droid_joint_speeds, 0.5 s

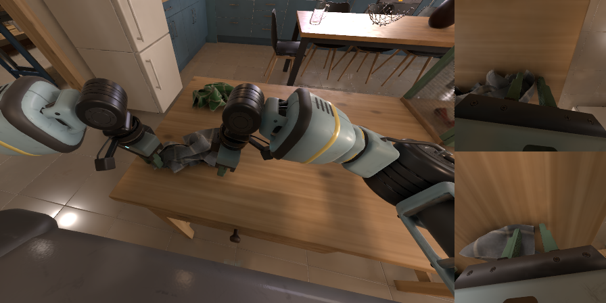R joints 110 9 -77 99 78 -90 -3, 455 68 815, 1 22 -98, -100 0 -1, 37. L joints 113 64 -78 128 83 -91 49, 433 274 816, 8 -2 -100, 24 97 0, 30. Torso joints 297. Base. Head 10 52. Camera 221 13 1190, 61 11 -79, 17 -98 0

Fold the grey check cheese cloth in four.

[0.00, 0.00, 0.00, -0.03, 0.00, 0.00, -0.03, 0.80, 0.00, 0.00, 0.00, 0.00, 0.00, 0.00, 0.00, 0.84, 0.000, 0.000, 0.000, 0.000, 0.00, 0.00]
